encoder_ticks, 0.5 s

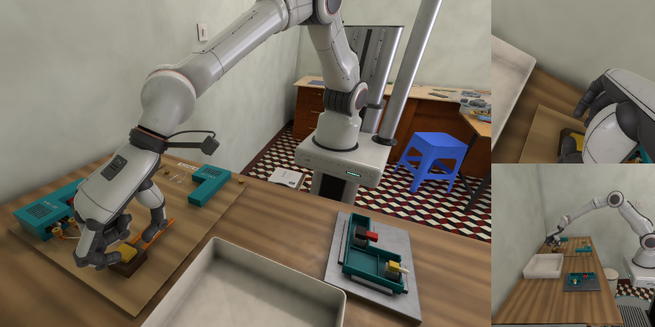R joints 15 37 81 6 29 -28, 806 -158 76, 3 -2 -100, 100 -8 3, 22, tips 24 37 154, 24 97 157, 9 62 105, -14 57 94, -30 56 84. Torso joints 479. Base. Camera 925 174 433, -71 -48 -51, -57 82 0
2219,2466,2967,2115,2373,1731,22,24,37,154,24,97,157,9,62,105,-14,57,94,-30,56,84,479,0,0,2048

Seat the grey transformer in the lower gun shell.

2299,2548,2848,2310,2521,1312,21,24,36,155,24,97,157,9,62,105,-14,57,93,-30,56,84,479,0,0,2048
